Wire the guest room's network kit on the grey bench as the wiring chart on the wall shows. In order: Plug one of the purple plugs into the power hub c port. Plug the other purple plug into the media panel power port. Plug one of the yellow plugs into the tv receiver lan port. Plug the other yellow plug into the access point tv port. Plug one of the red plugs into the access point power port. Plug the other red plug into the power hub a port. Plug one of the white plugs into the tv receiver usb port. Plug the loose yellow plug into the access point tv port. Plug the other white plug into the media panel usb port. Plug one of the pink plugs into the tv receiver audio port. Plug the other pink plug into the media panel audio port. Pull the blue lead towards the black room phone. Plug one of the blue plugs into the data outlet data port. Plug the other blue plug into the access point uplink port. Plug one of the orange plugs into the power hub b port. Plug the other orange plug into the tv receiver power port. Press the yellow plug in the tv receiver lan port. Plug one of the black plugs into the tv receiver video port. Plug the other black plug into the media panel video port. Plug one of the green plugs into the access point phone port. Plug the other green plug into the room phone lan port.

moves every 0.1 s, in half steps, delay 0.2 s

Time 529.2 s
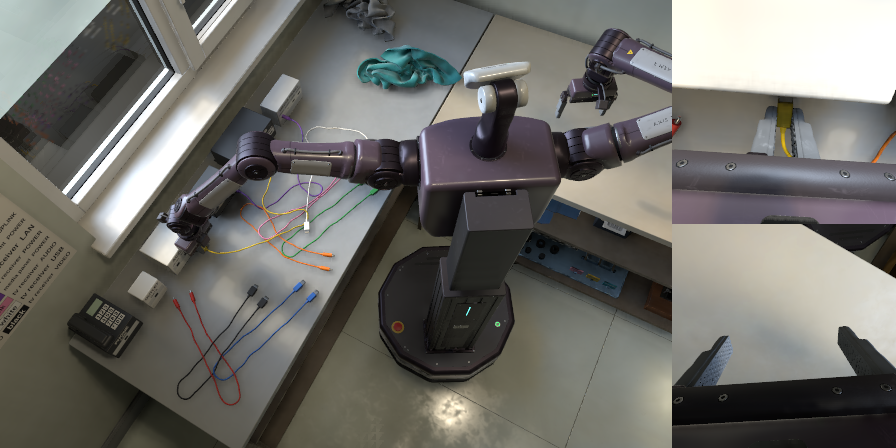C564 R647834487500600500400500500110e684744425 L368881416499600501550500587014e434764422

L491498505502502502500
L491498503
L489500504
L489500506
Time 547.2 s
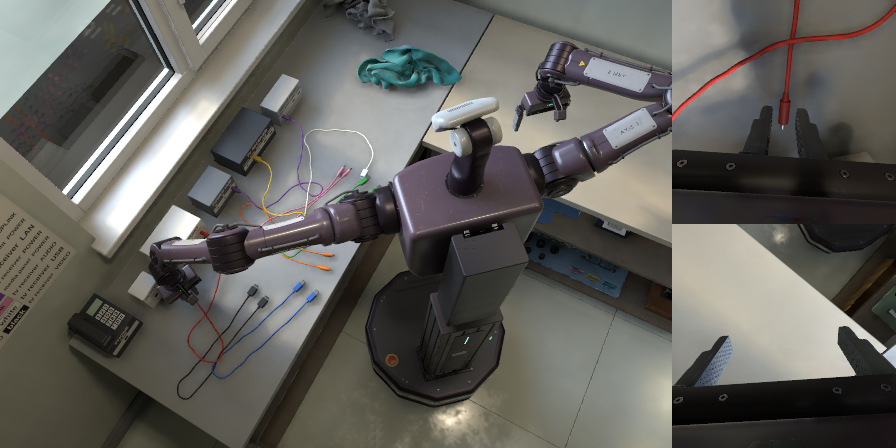C564 R616834481500600500402500480110e665744428 L360885380501600500422501437024e422770367

hold
hold
L502498498500502500476
hold
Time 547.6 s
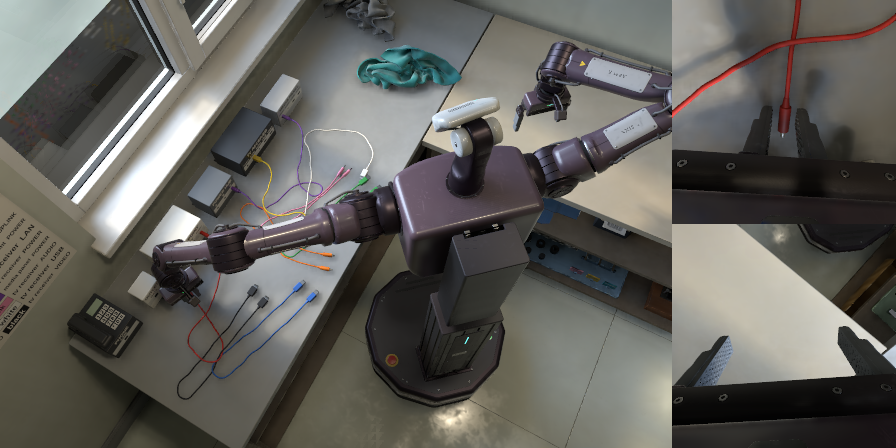C564 R616834481500600500402500480110e665744428 L360889380500600500422500437024e421772367

hold
hold
hold
hold
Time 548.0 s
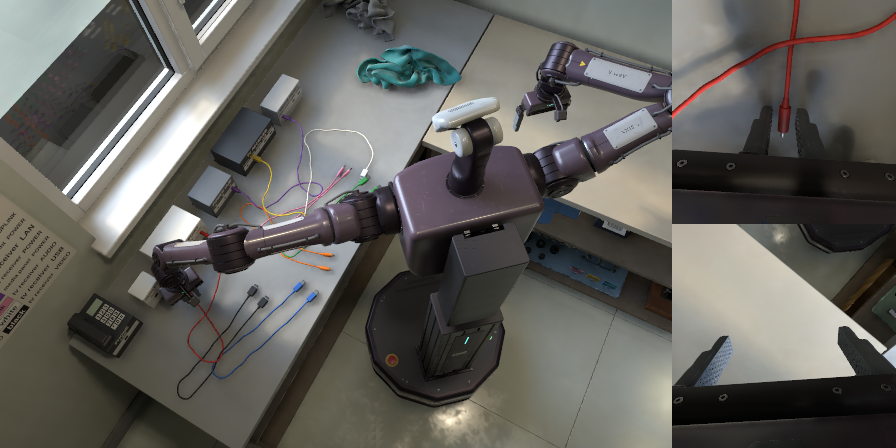C564 R616834481500600500402500480110e665744428 L360889380500600500421500438024e421772368

hold
hold
L502474498
L503450505500498502500
L516430527500494502500
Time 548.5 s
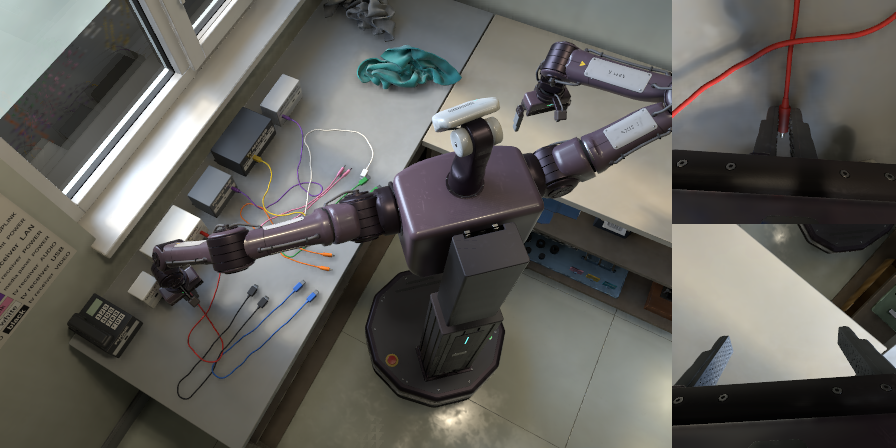C564 R616834481500600500402500480110e665744428 L360889380500600500421500438011e421772368

L531424558500490500500
L541440584500486498500
L550464602500482498500
L551480608500482500500
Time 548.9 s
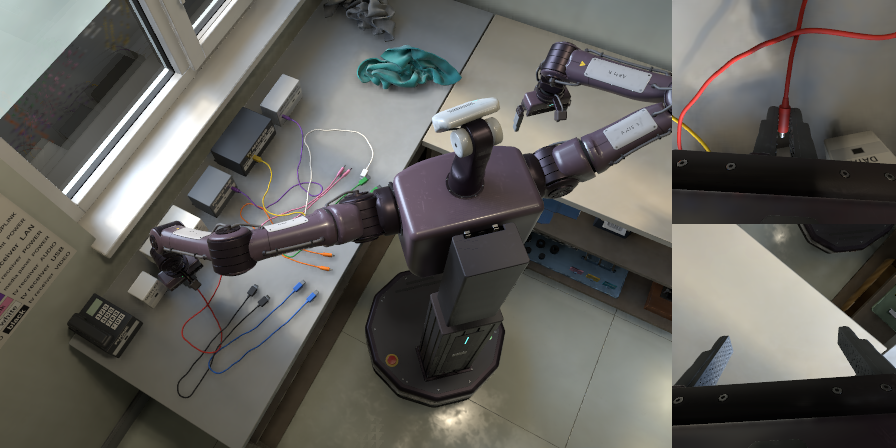C564 R616834481500600500402500480110e665744428 L364875387499600500424499435011e424763364

L553486610502482500500
L553492610502480500500
L555498610502480500500
L555504608502482500500
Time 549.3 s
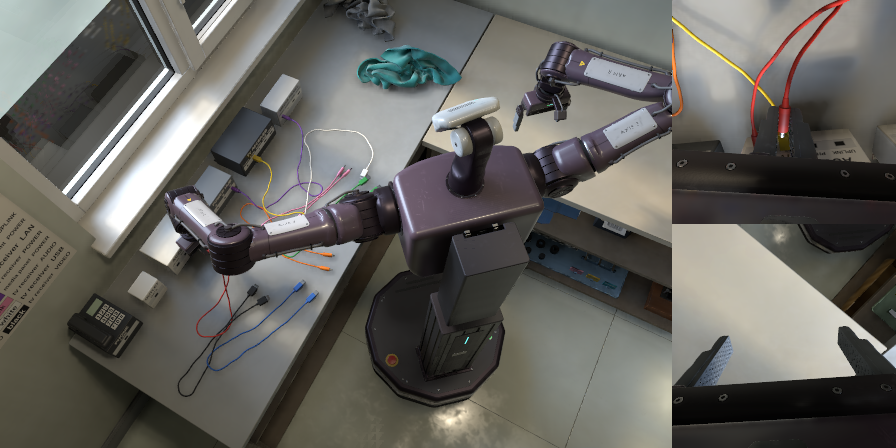C564 R616834481500600500402500480110e665744428 L376869413499600500435500424011e423764365

L549512606502482500500
L527528592500486500500
L502540571500490500500
L487542542
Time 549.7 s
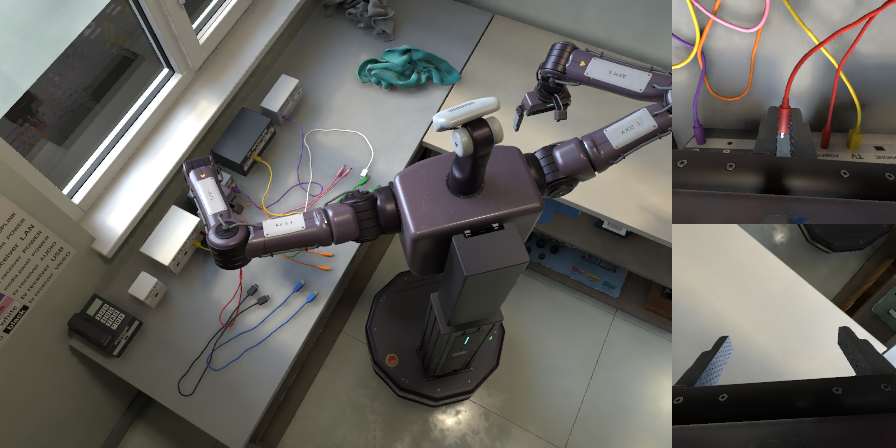C564 R616834481500600500402500480110e665744428 L386871434499600501446500416011e419776372

L483532519
L491516507502500502500
hold
hold
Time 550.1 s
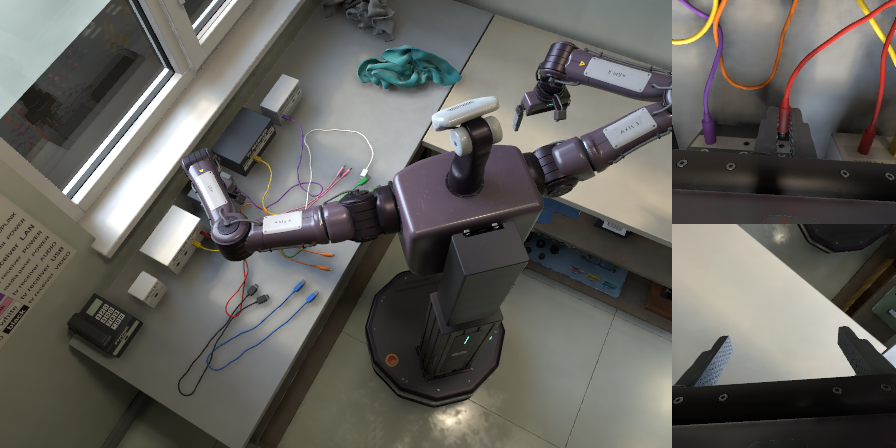C564 R616834481500600500402500480110e665744428 L384880446499600501450500414011e418789383

hold
L500498500
L496498501
L493498503
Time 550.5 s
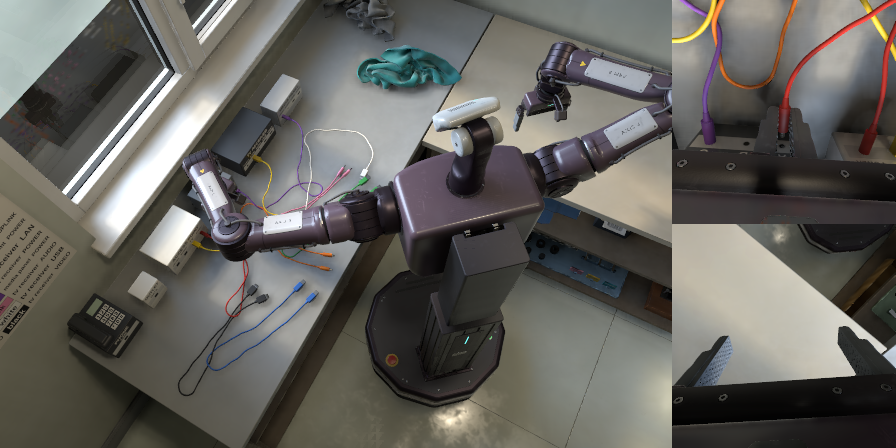C564 R616834481500600500402500480110e665744428 L384880446498600501450500414011e418789383

L491498503
L491498503
L491498503
L493498505502500502500
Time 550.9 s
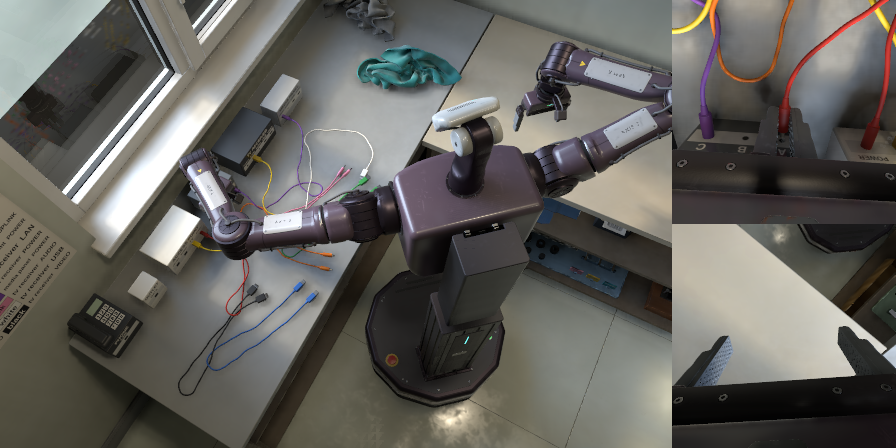C564 R616834481500600500402500480110e665744428 L382880447499600501450500414011e418790384

L491496505
L489498506502500502500
L487498508501498504500
L485498508
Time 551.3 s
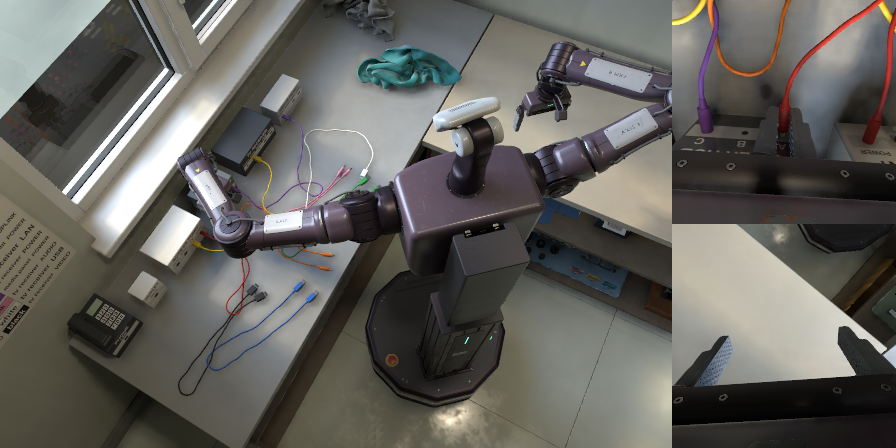C564 R616834481500600500402500480110e665744428 L381880447498600501449500414011e418792386

L482498509503500505500
L482498509
L489498504
L496498501
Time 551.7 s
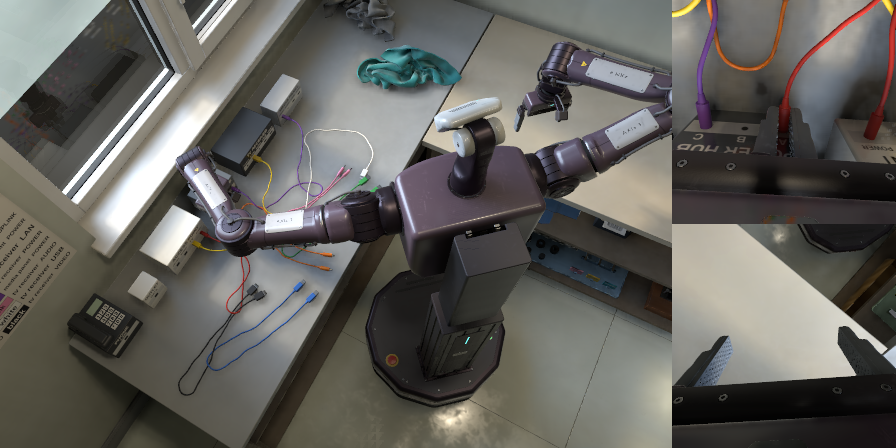C564 R617834481500600500402500480110e665744428 L380880448497600501449500414011e418793387

L500498498502498500500
L505498497
L507498495500500500500
hold
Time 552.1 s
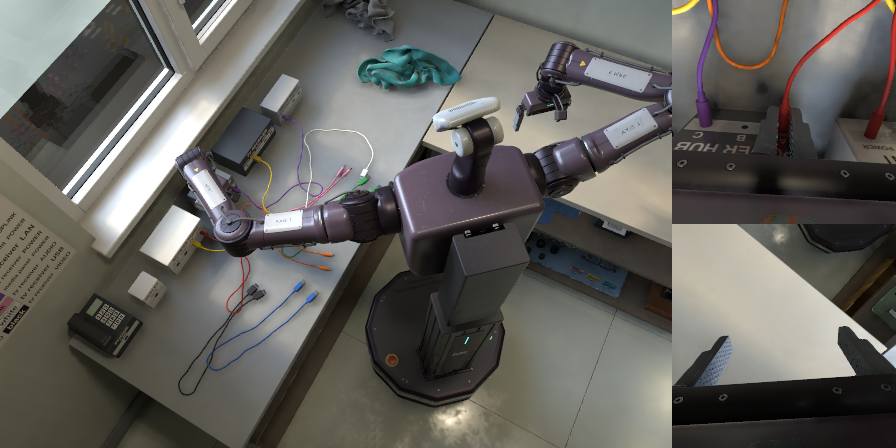C564 R616834481500600500402500480110e665744428 L380880448498600502450500413011e418793387

hold
L507498497500500500510
hold
hold
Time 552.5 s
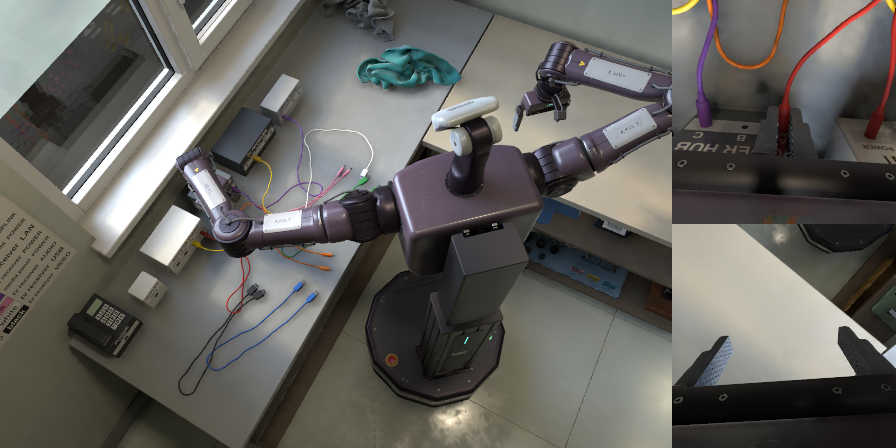C564 R616834481500600500402500480110e665744428 L380880448497600502450500414011e418792386

L505498497498500498500
hold
L502498498
hold
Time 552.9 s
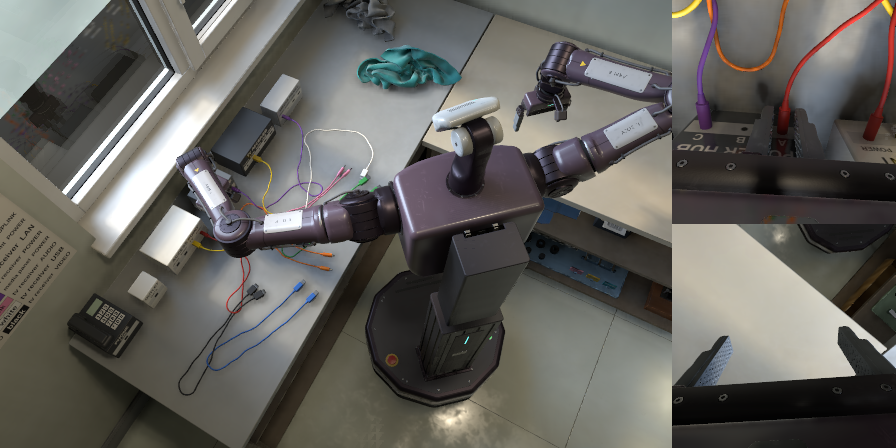C564 R616834481500600500402500480110e665744428 L380880448498600501450500413021e418792386

hold
hold
L504476499
L513454496500504500503
L545450487500522500500
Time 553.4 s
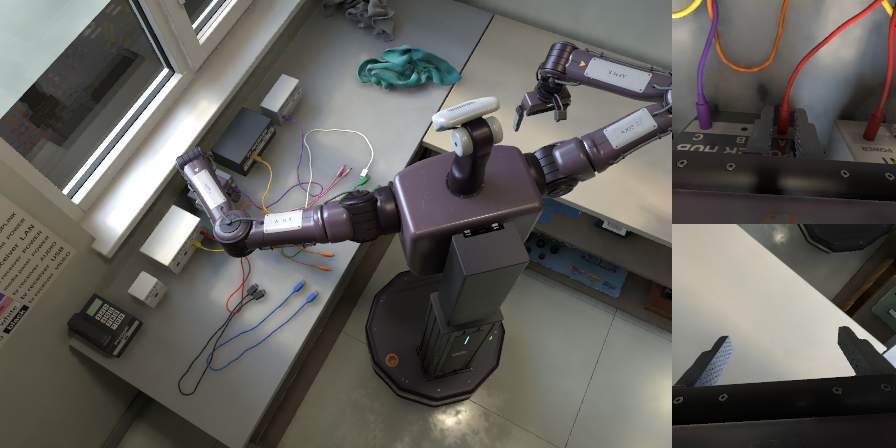C564 R616834481500600500402500480110e665744428 L380880448498600501450500413021e418792386

L581458479500540500505
L604466473498550500500
L614472470498554498504
L616480473498556498500
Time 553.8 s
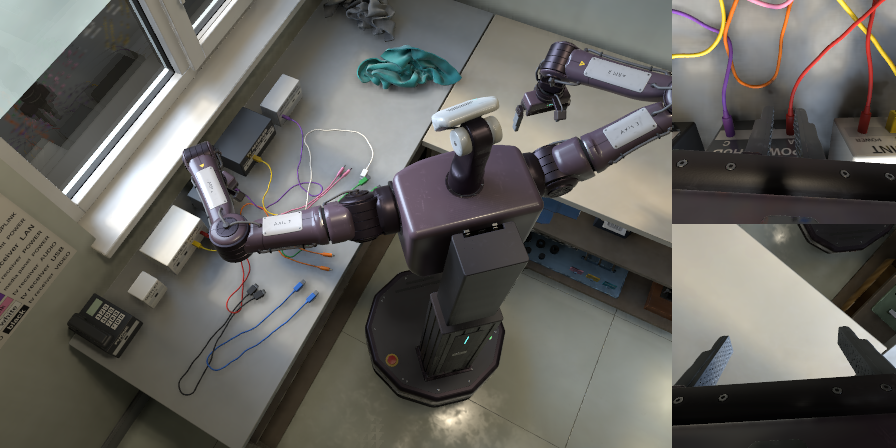C564 R616834481500600500402500480110e665744428 L387872446498600501440500420021e418784379

L616488473498558498500
L616496473498558498500
L616502473498558498500e506486487
L612506474500556498500e503498492
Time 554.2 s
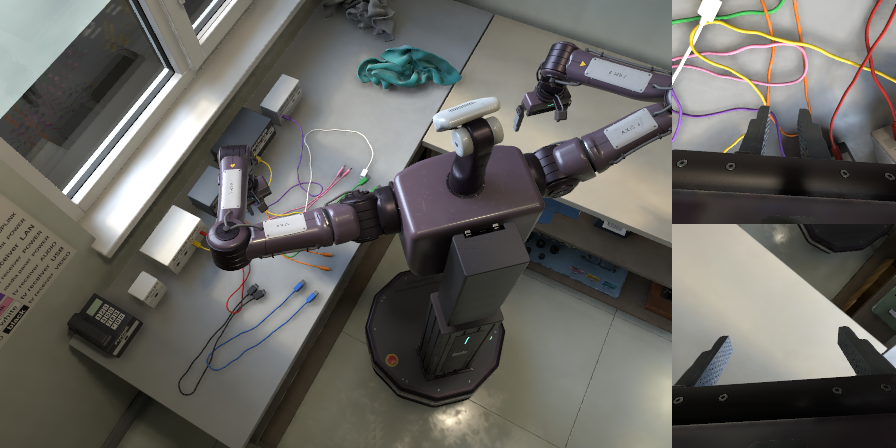C564 R616834481500600500402500480110e665744428 L411867440499600501413499451029e420772370

L602508474500552498500
L576508480500538500500
L551506486500524500500
L525502494500514498500
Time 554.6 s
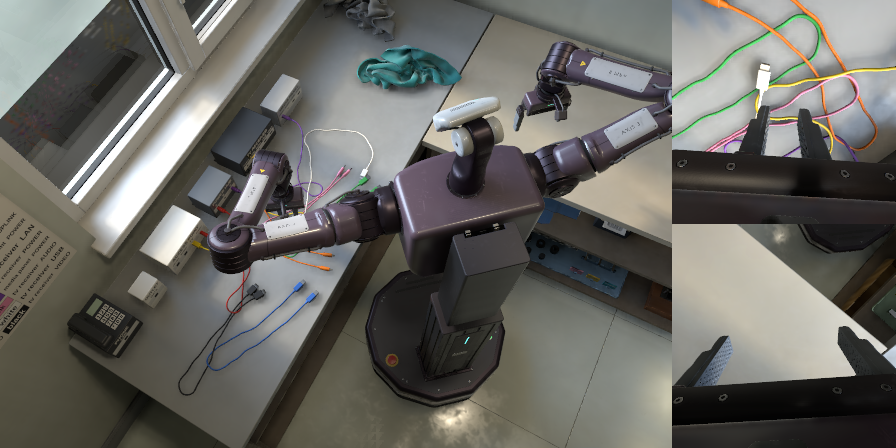C564 R616834481500600500402500480110e665744428 L438868433500600500400500497029e421769368

L509500497
hold
hold
hold
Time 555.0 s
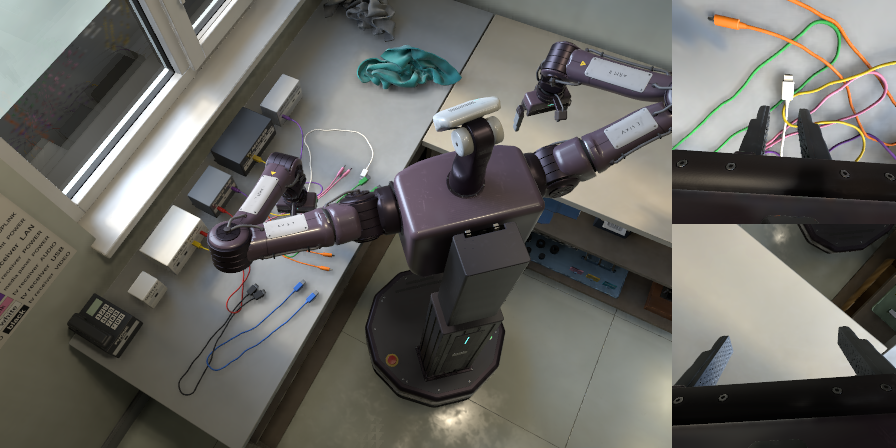C564 R616834481500600500402500480110e665744428 L445869432500600500400500510029e421770368

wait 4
L496518497500496500500
L494536497500494500500
L496552497500494500500
L494560499500494500500
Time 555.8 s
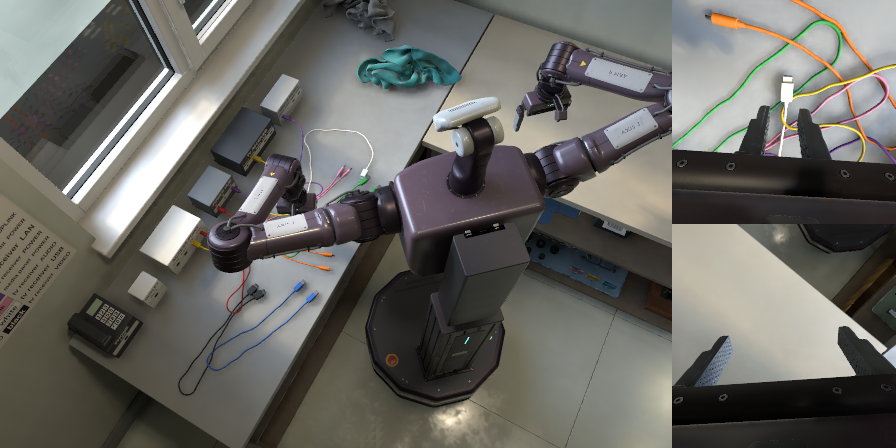C564 R616834481500600500402500480110e665744428 L445872431500600500400500507029e421771369

L496554497500496500500
L501540496
L502528498
L502520498
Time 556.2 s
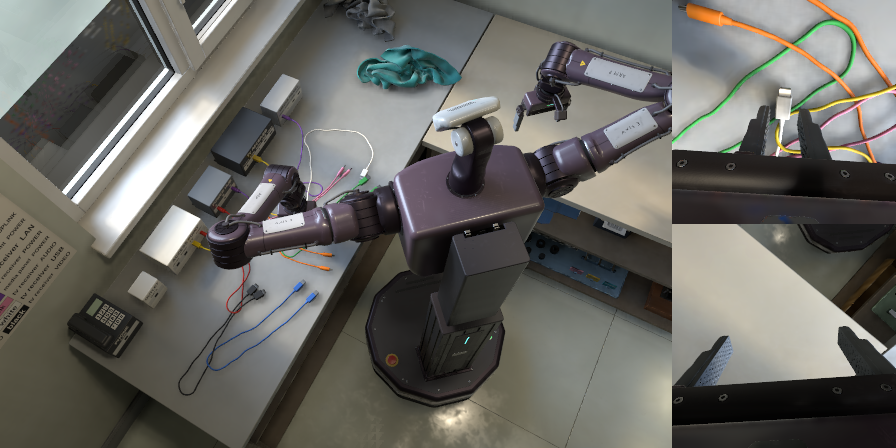C564 R616834481500600500402500480110e665744428 L444884432500600500400500504029e419776373

L500508498
hold
hold
L502500498500500500472
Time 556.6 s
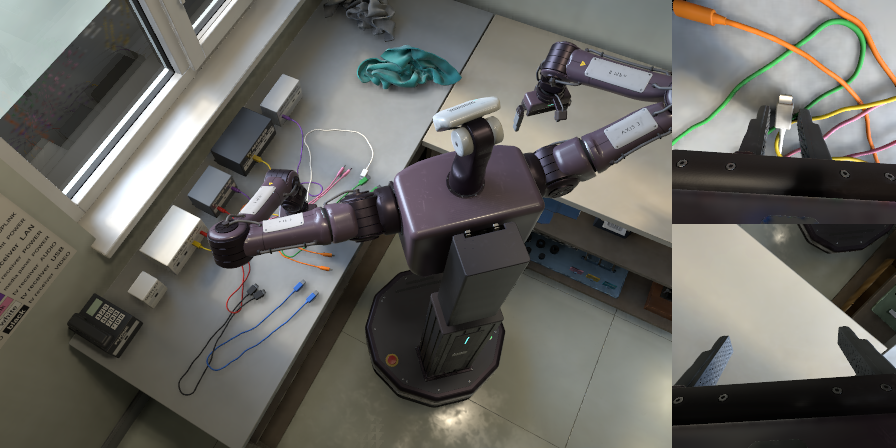C564 R616834481500600500402500480110e665744428 L444887431500600500400500504029e419778374

hold
hold
L500498500
hold
L500498498
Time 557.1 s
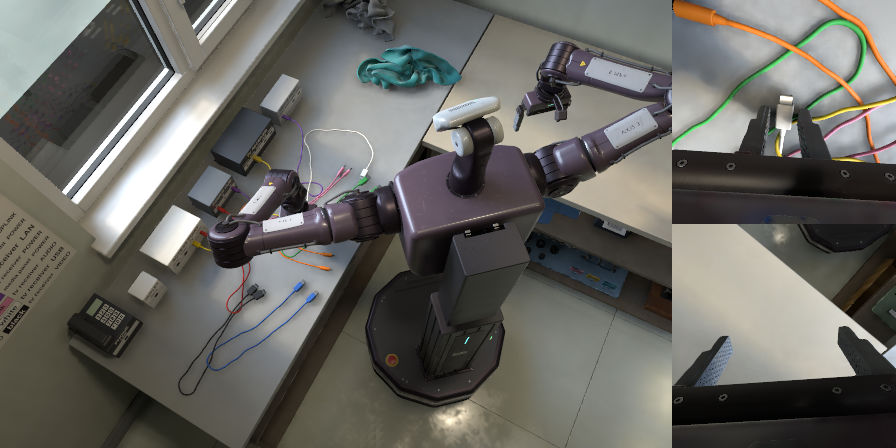C564 R616834481500600500402500480110e665744428 L444887431500600500400500504029e419778374

hold
hold
L505488485
L509480471
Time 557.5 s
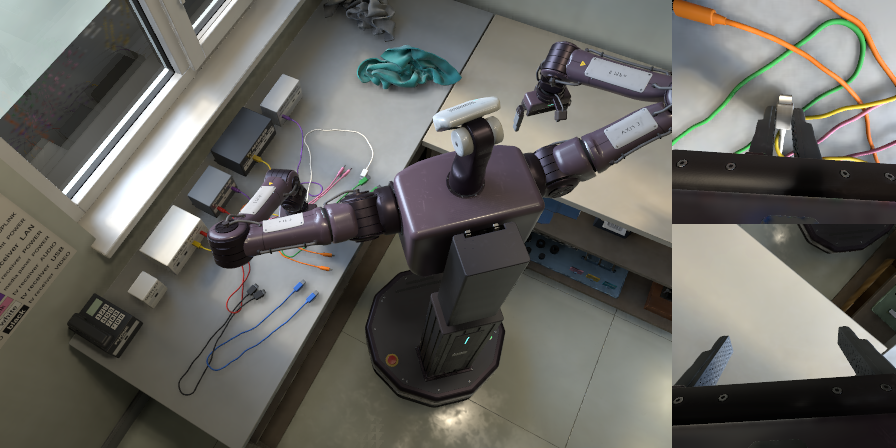C564 R616834481500600500402500480110e665744428 L444887431500600500400500504016e419778374

L509496469
L508516475500500500510
L504516487500500500504
hold
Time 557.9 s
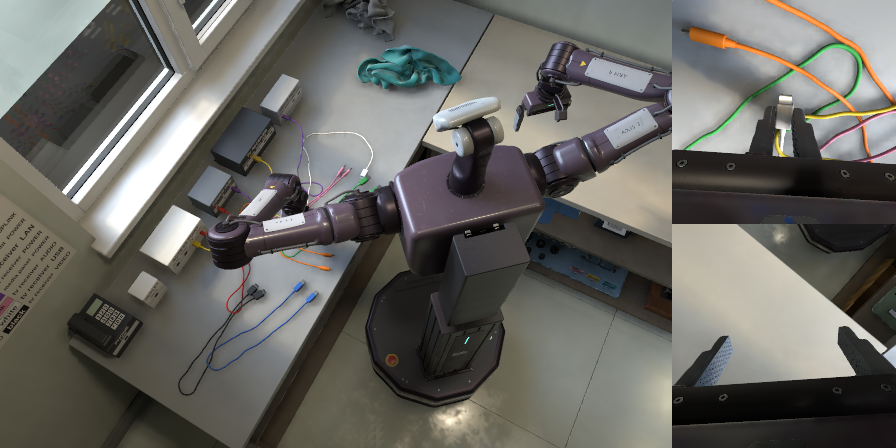C564 R616834481500600500402500480110e665744428 L445886426500600500400500504016e420774371

L501500494
L500500488
L500500490500500500496
hold
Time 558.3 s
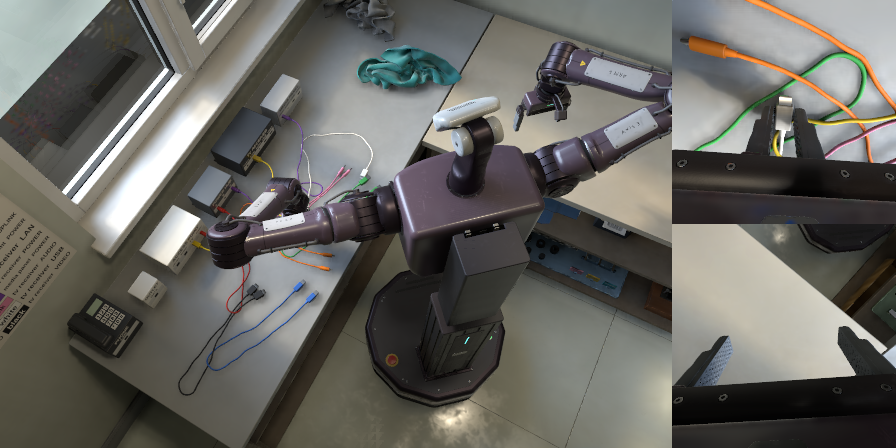C564 R616834481500600500402500480110e665744428 L446888425500600500400500504020e420773371

L502502498
L502506498
hold
hold
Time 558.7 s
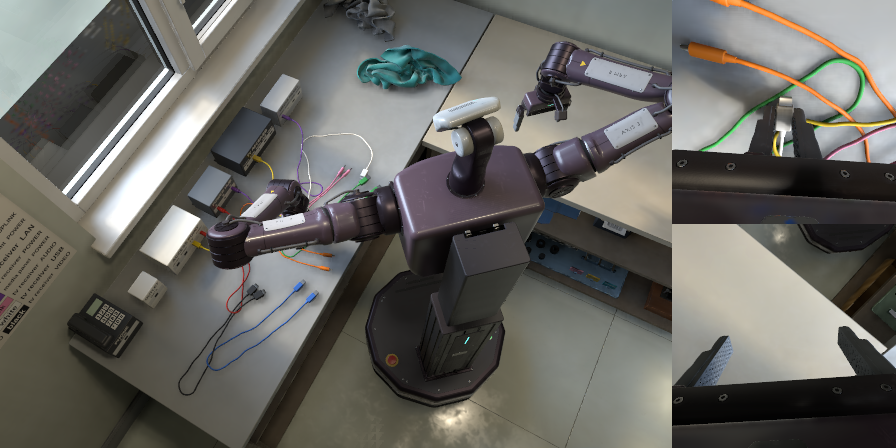C564 R616834481500600500402500480110e665744428 L445888424500600500400500504017e420773371

L500504498500500500500
L500504498500500500492
L500504498500500500492
L502504498500500500492
hold
L500504498500500498500
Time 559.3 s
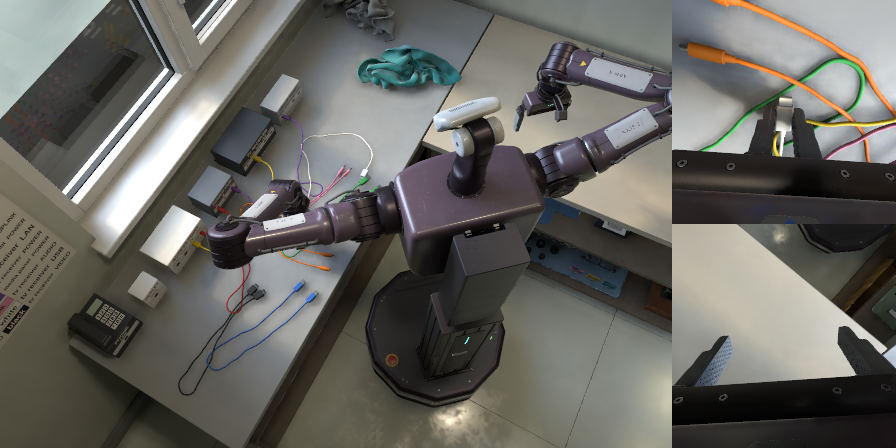C564 R616834481500600500402500480110e665744428 L445888424499600500400499504017e420773371

hold
hold
hold
hold
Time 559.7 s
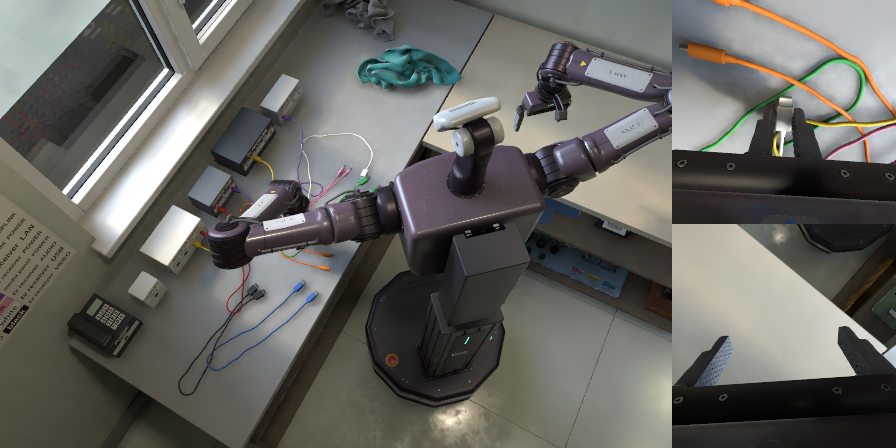C564 R616834481500600500402500480110e665744428 L445888424500600500400500504017e420772371

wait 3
Le498494512
hold
Le498488514
Le499488520
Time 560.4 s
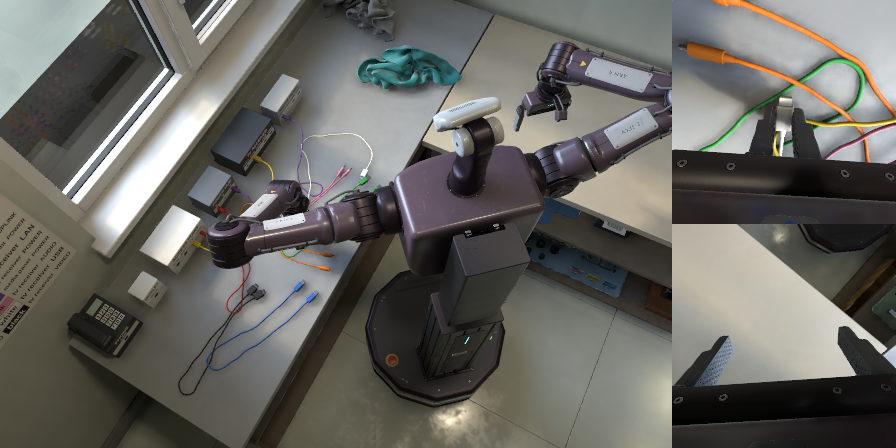C564 R616834481500600500402500480110e665744428 L445888424500600500400500504016e420772372

Le499488520
Le499490518
Le499490516
L502496498e501482516
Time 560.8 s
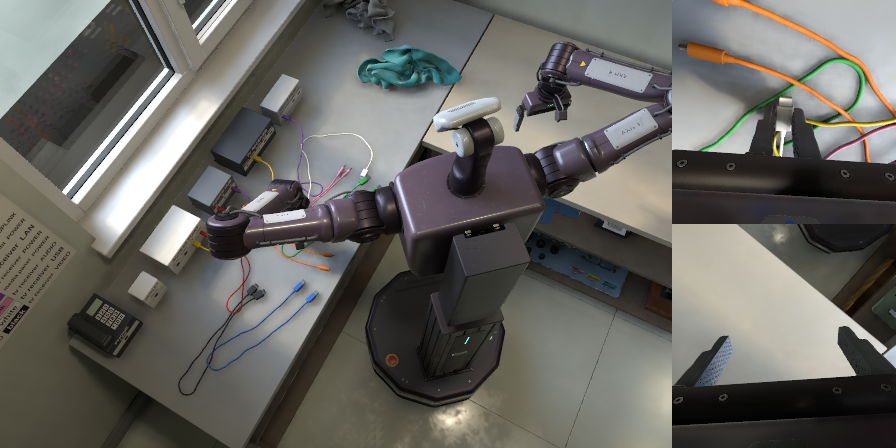C564 R616834481500600500402500480110e665744428 L445888424499600500400499504016e420768375

L502474498e507464509
L499446506500506500500
L494420525500522500500
L489412545500540500500
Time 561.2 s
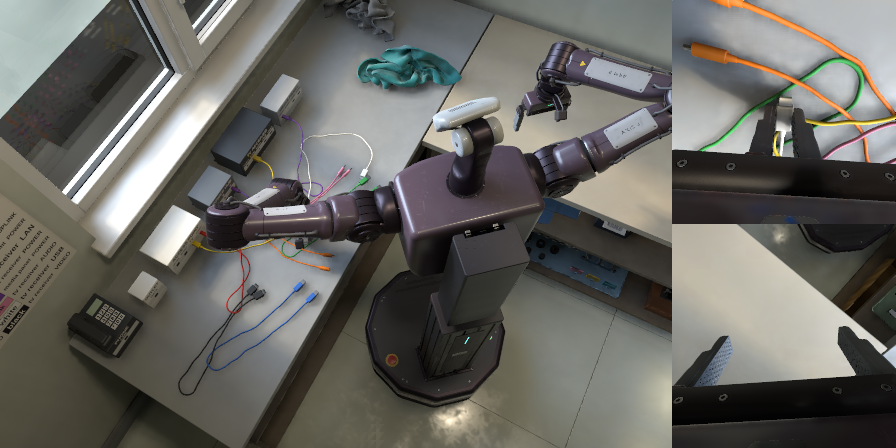C564 R616834481500600500402500480110e665744428 L446887424500600500400500504016e421762378

L483424566500556500500e502496511
L478446582500566500500e489516529
L478466582500566500500e488518549
L482478572500558500500e493506556
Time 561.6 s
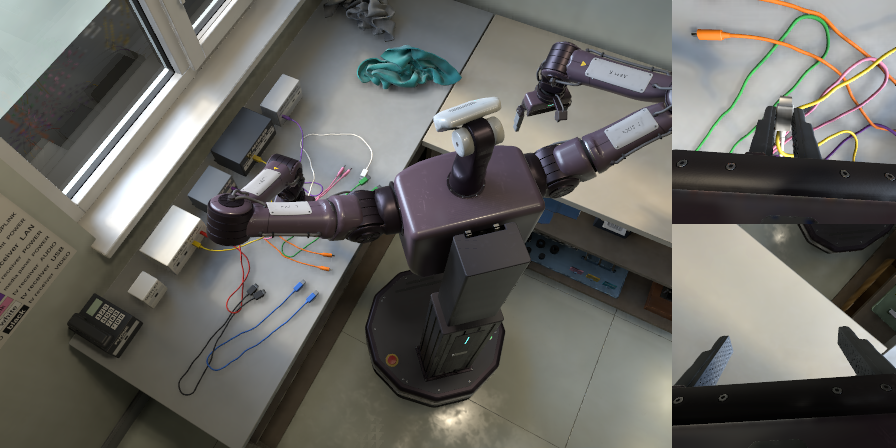C564 R617834481500600500402500480110e665744428 L443868434500600500405500532016e423754378

L489486553500544500500
L494490534502528500500
L500494514
L502498502502502500500
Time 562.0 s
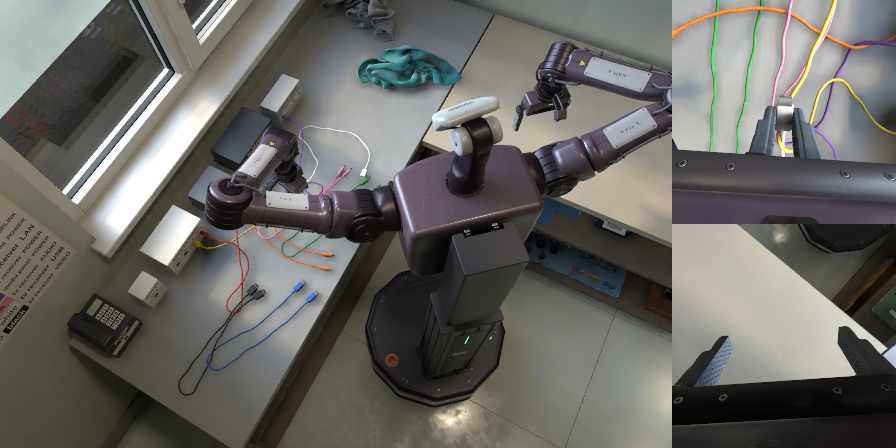C564 R616834481500600500402500480110e665744428 L439863449500600499428501569016e422756388

hold
L500498498
hold
B502499498
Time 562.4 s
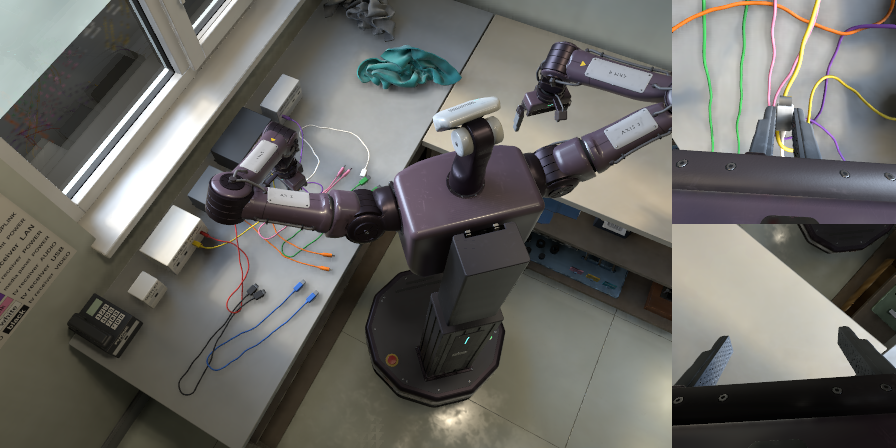C564 R616834481500600500402500480110e665744428 L439863452500600500432500573016e422755390

B509493486
B521483468
B532475453
B536471446
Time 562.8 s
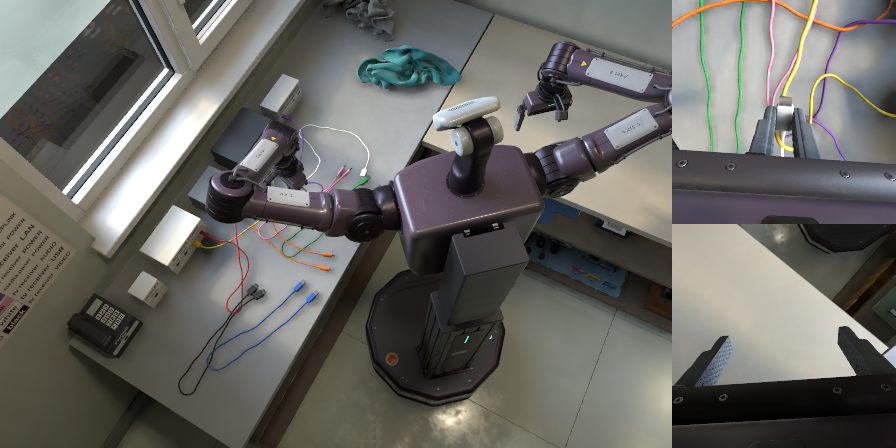C564 R618833481500600500402500481110e667744428 L440863454500600500433500574016e423755394

B534472448
B527478460
B514488478
hold
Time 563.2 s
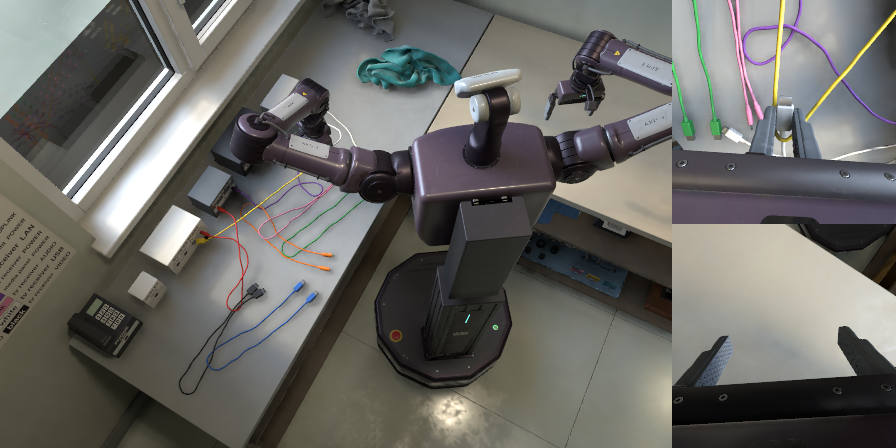C564 R642834488500600499400499497110e681744426 L461863488498600499444500583016e436754430

hold
hold
hold
hold
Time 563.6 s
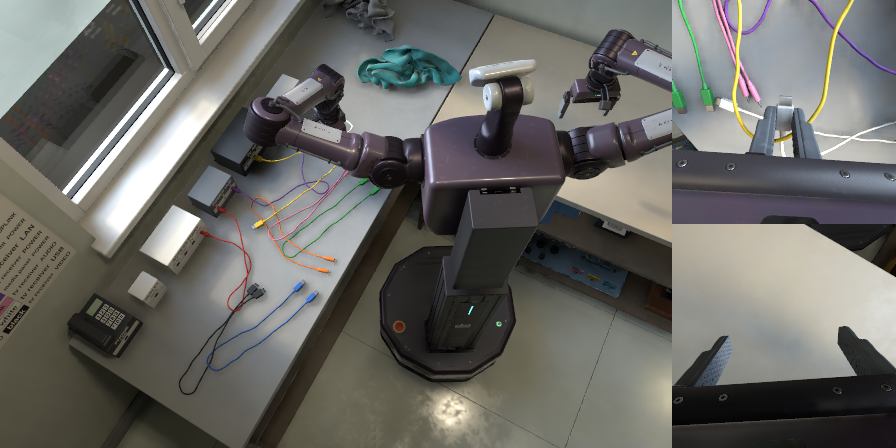C564 R648833486500600500400500500110e685745424 L469862494500600500448499585016e439755437

hold
hold
hold
hold
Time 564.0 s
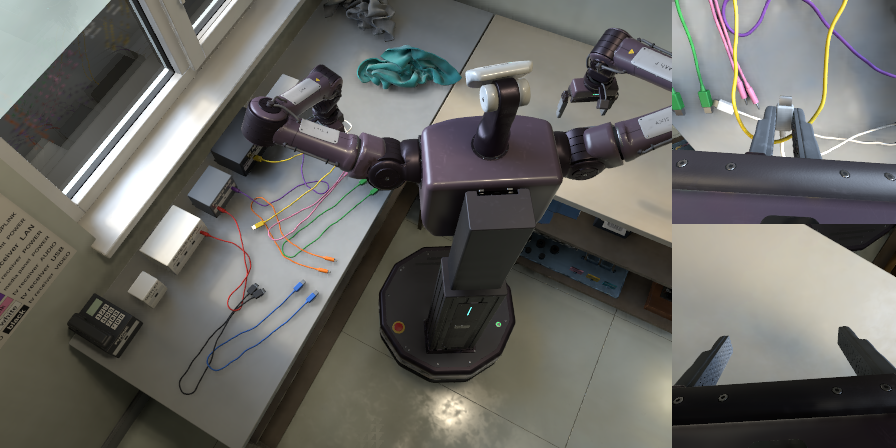C564 R648834487500600499400500501110e685744425 L469863495500600500448500585016e439755438

hold
hold
L488500502500508500500
L473502502500520500500
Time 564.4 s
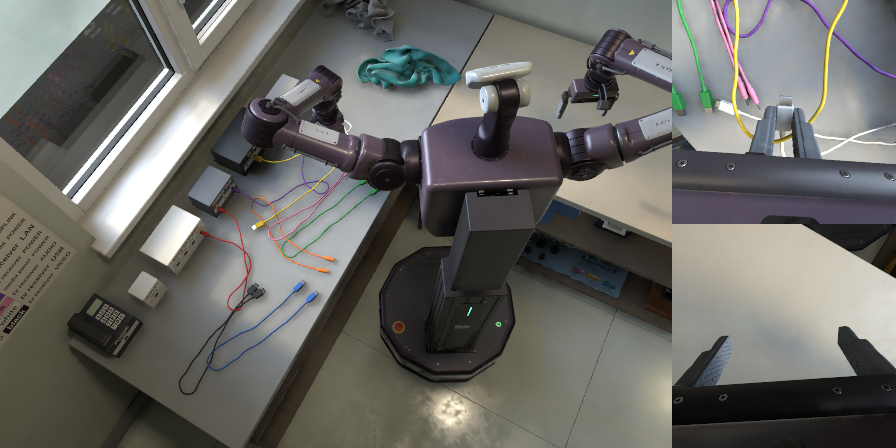C564 R648834487500600500400500500110e685744425 L468863494500600500448500585016e439755438

L455508505500534500500
L438512508500546500500
L421514511502556500500
L413514512502562502500
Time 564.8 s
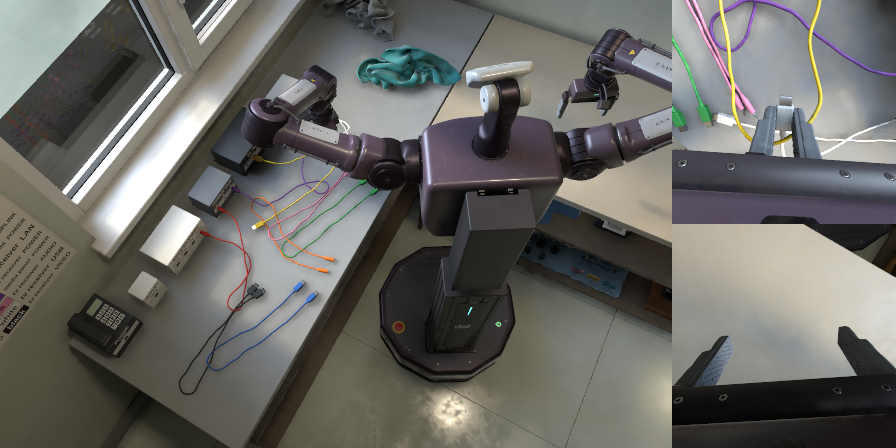C564 R648834487500600500400500500110e685744425 L464864495500600500457500591016e439755437

L411514512501564506500
L413516512501564508500e512486526
L413520514503564509500e511492530
L414524516505558509500
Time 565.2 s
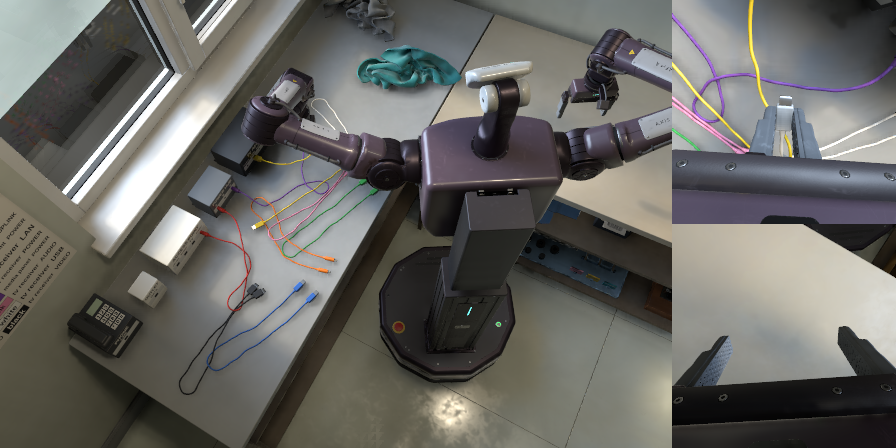C564 R648834487500600500400500500110e685744425 L444868499499600500506500600016e440753438

L428532518503542509500
L444538517501524506500
L463534514502510502500
L478526509
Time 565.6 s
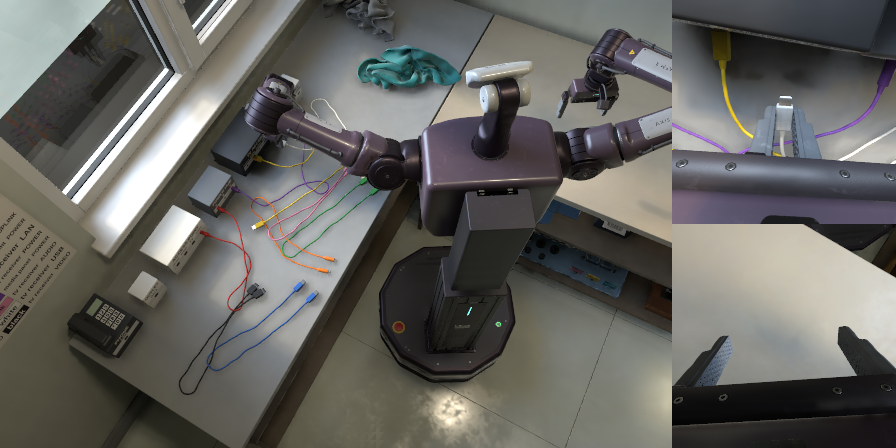C564 R648834487500600500400500500110e685744425 L427872503494600503544500590016e442754445

L491514503
hold
hold
hold
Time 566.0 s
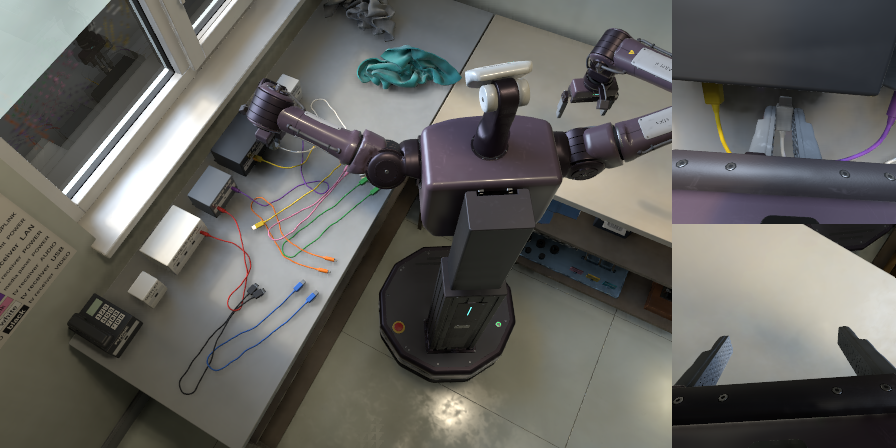C564 R648834487500600500400500500110e685744425 L420880506493600504550500586016e442758449

L500498498
hold
L498498500
L496496501
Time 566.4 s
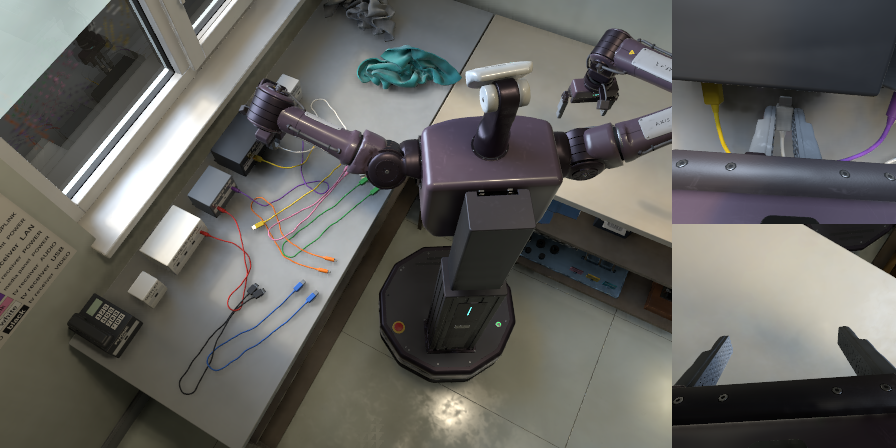C564 R648834487500600500400500500110e685744425 L420880506493600504550500587016e442758449

L493496503
L493496505
L491498505
L491496505
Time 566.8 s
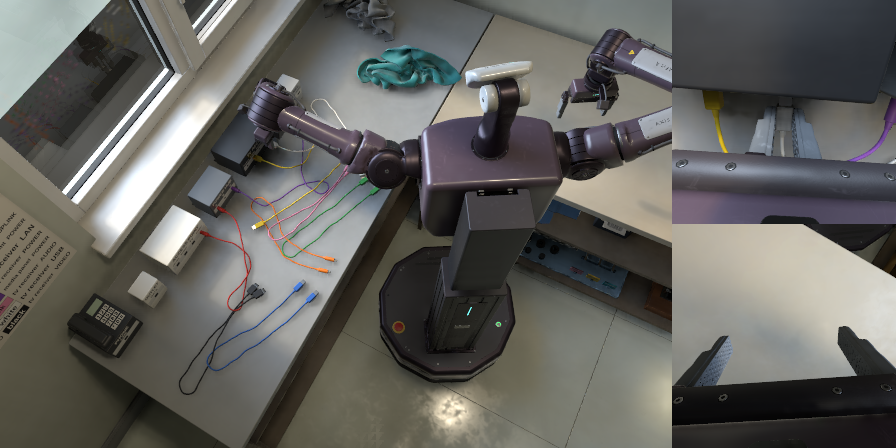C564 R648834487500600500400500500110e685744425 L419880507493600504550500587016e442759450

L491498503
L491498505502500502500
L491498505
L487496506
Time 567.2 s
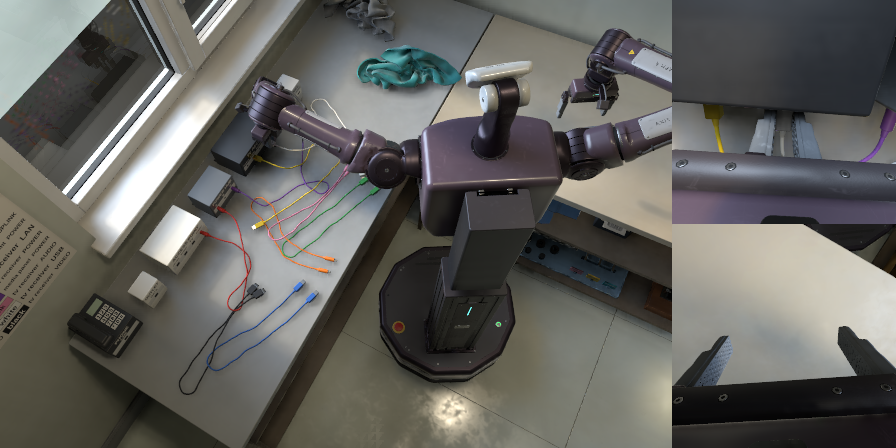C564 R648834487500600500400500500110e685744425 L416880508493600504550500587016e442759451

L482496509503500505500
L478498512
L473498514505500507500
L469498517
